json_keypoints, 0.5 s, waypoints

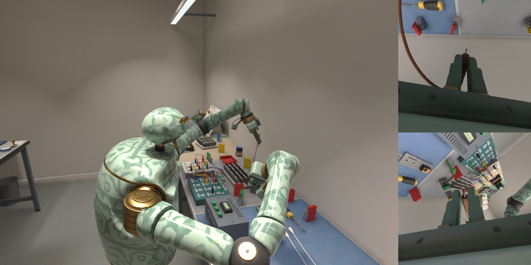R 461 -17 304, -20 73 -65, -93 6 36, 11. L 555 364 340, 47 1 -88, 0 100 1, 10. Base. Camera 271 -814 730, -2 96 -28, 100 2 -1
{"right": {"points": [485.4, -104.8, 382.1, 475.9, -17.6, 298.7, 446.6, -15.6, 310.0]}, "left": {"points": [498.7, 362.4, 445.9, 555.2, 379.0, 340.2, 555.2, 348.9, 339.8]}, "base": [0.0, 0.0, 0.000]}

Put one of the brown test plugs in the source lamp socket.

{"right": {"points": [485.8, -105.4, 382.2, 471.2, -17.9, 300.7, 452.2, -16.6, 308.1]}, "left": {"points": [499.0, 361.9, 445.9, 555.5, 373.3, 340.2, 555.5, 353.3, 339.9]}, "base": [-17.3, 15.6, 0.075]}
